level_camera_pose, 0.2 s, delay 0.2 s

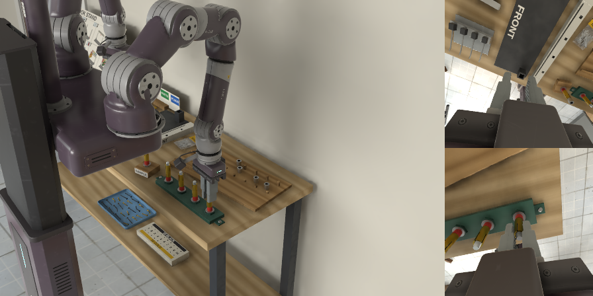R -36 926 1278, 0 100 0, 59 0 -80, 15. L -351 767 1735, 0 100 0, 83 0 -55, 27. Base. Camera 1749, 0 52 86, 100 0 0
R491732569500600500559500420015 L412692684500600500583500445027 B500500500

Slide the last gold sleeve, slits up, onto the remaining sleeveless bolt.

R491732569500600500559500420027
